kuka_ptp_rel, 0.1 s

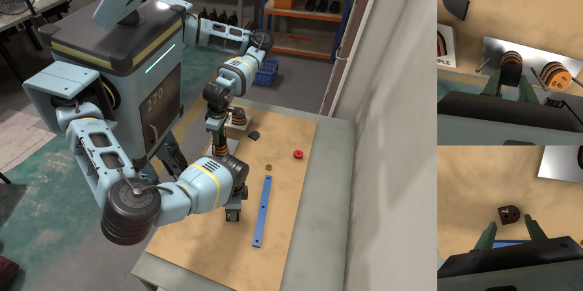R joints 96 39 -115 108 -102 65 -128, 402 -184 58, 1 1 -100, -34 94 0, 59. L joints 85 25 -100 129 69 -86 -74, 255 64 106, 0 0 -100, -1 -100 0, 40. Torso joints 508. Base. Camera 546 -603 840, -27 62 -73, 93 37 -4

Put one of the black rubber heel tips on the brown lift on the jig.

L: PTP_REL {A1 -0.17, A2 -0.03, A3 -0.16, A4 -0.11, A5 -0.26, A6 0.10, A7 -0.02}
L: GRIP(36.7)
